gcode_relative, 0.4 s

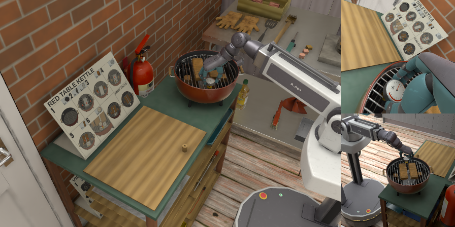R 606 -107 1073, 2 1 -100, 86 50 2, 39, tips 15 18 122, 24 72 123, 6 72 123, -8 28 64, -17 31 57. Base. Camera 315 977 1981, 29 -64 -71, -91 -42 1

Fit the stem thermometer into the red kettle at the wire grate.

G91 G1 X0.3 Y0.5 Z-9.3 A0.0 B0.0 C0.0 S24.8
